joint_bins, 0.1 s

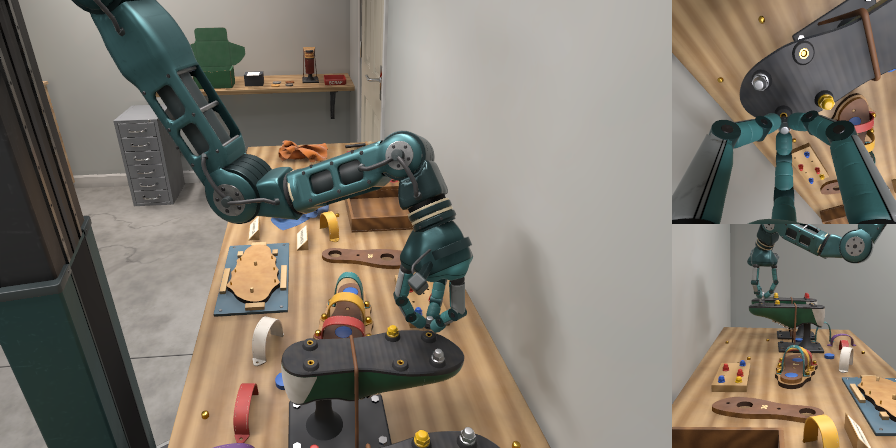R joints 30 21 92 -24 -82 -144, 459 -272 198, 0 0 -100, -35 94 0, 10, tips 0 -13 152, 12 7 152, -12 7 152. Torso joints 827. Camera 193 -776 654, 21 86 -47, 97 -25 -2

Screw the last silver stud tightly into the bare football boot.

128 128 126 128 130 129 0 128 128 128 128 128 128 128 128 128 128
